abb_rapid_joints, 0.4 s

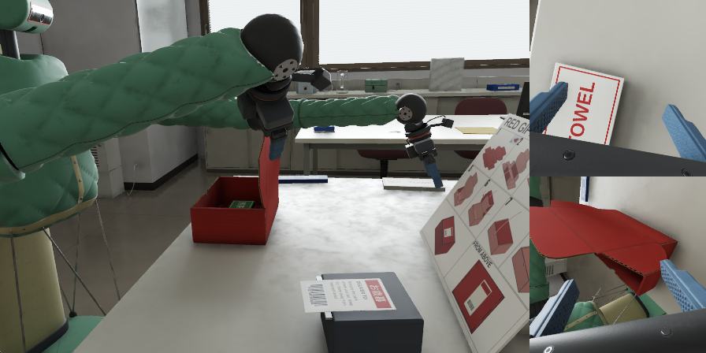R joints 90 39 -74 85 -46 87 6, 817 -97 1019, -35 67 -66, 55 -42 -72, 94. L joints 82 35 -73 52 67 -75 26, 1108 451 802, 37 7 -93, 19 -98 0, 109. Torso joints 470. Base. Camera 1106 -775 1142, -38 88 -28, 92 39 -3
T_ROB_R: MoveAbsJ [90.2,38.9,-74.2,84.7,-46.0,87.2,6.0], vmax, fine, tool0;
T_ROB_R: g_MoveTo 94.1;
T_ROB_L: MoveAbsJ [82.0,35.3,-72.5,51.5,66.9,-75.4,26.4], vmax, fine, tool0;
T_ROB_L: g_MoveTo 109.1;
Set_torso [469.7];
Set_base [0.0,0.0,0.0];

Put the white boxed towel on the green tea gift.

T_ROB_R: MoveAbsJ [90.2,38.9,-74.2,84.8,-46.0,87.2,6.1], vmax, fine, tool0;
T_ROB_L: MoveAbsJ [81.0,41.6,-73.4,62.3,67.8,-76.4,30.6], vmax, fine, tool0;
